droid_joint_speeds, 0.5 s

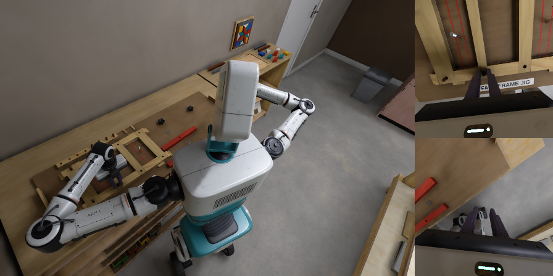R joints 108 70 -90 122 -76 101 -101, 358 -300 156, 0 0 -100, -43 -90 0, 35. L joints 100 93 -100 134 90 -90 58, 291 371 55, 0 0 -100, 30 -95 0, 19. Torso joints 371. Base. Camera -275 293 984, 54 -36 -76, -45 -89 11

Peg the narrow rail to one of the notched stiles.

[0.00, 0.00, 0.00, 0.00, 0.00, 0.00, 0.00, 0.72, 0.05, -0.18, 0.13, -0.26, 0.13, -0.13, -0.08, 0.83, 0.000, 0.000, 0.000, 0.000]
